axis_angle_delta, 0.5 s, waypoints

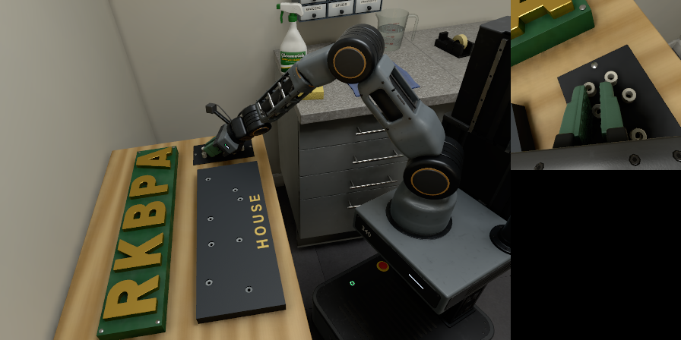R 440 -471 880, 64 -50 -58, -61 -79 1, 13. Base. Camera 654 380 1523, -29 -70 -65, -89 45 -9

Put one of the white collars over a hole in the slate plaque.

position: 0.3 0.8 3.7; rotation: 0.00 -0.02 1.00 2.0; gripper: 0.0
base: 0.0 0.0 0.0
